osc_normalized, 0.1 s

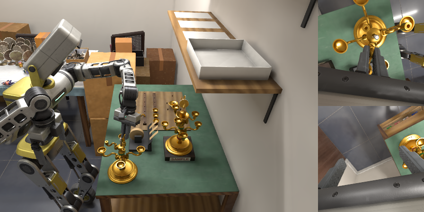R 280 -320 348, 0 0 -100, 0 100 0, 110. L 451 -63 218, -6 -26 -96, -97 24 -1, 9. Base. Camera 735 -818 966, -14 80 -58, 98 21 5

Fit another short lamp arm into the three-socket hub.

[0.000, 0.000, 0.000, 0.000, 0.000, 0.000, -1.00, -0.001, 0.002, -0.011, -0.003, 0.007, -0.008, 1.00, 0.000, 0.000, 0.000]
